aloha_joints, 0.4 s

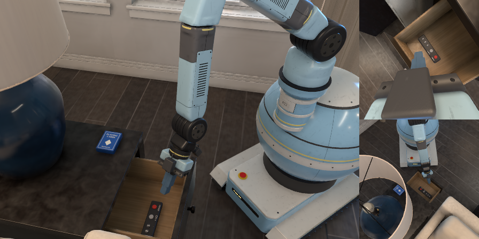R joints 9 51 13 120 -6 -20 -17, 800 52 672, 50 17 -85, 33 -94 0, 0. Camera 1098 589 1520, -41 -62 -67, -84 54 0
[0.164, 0.883, 0.223, 2.097, -0.108, -0.349, -0.292, 0.00]

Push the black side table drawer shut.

[-0.108, 0.845, 0.123, 2.257, 0.332, -0.554, -0.194, 0.00]
